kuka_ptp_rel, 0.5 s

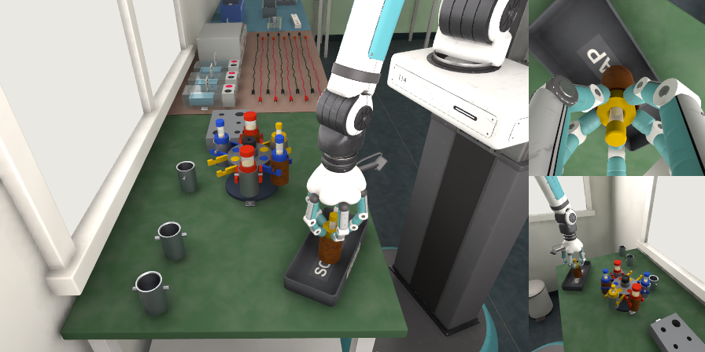R joints -20 31 129 0 19 -23, 426 131 92, 0 0 -100, 74 67 0, 30, tips 0 -25 146, 23 -7 146, 13 18 146, -14 18 146, -22 -8 146. Torso joints 765. Base. Camera 730 601 615, -27 -76 -59, -94 35 -3

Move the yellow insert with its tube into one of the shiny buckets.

PTP_REL {A1 0.07, A2 -9.76, A3 1.63, A4 -0.01, A5 8.11, A6 -0.06}
GRIP(15.2)
SET_thumb({thumb_x 0.0, thumb_y 1.5, thumb_z -0.5})
SET_index({index_x -1.2, index_y 0.3, index_z -1.8})
SET_middle({middle_x -0.7, middle_y -1.2, middle_z -1.6})
SET_ring({ring_x 1.4, ring_y -1.3, ring_z -1.6})
SET_little({little_x 0.6, little_y 0.9, little_z -1.2})
